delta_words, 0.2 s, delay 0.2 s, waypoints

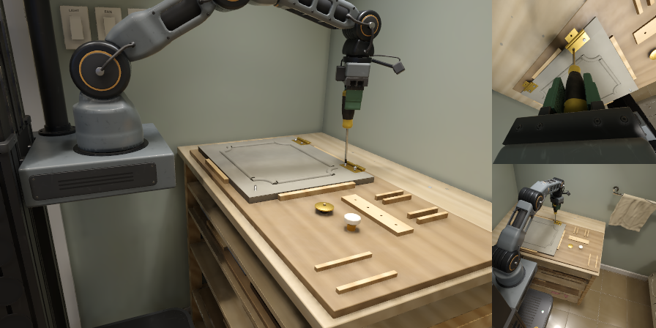R 277 158 926, -1 100 0, -16 0 -99, 32. Base. Camera 362, 0 33 94, 100 -1 0

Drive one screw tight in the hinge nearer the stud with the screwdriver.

R down 4 away 2 cw 54 close 31 B500500500
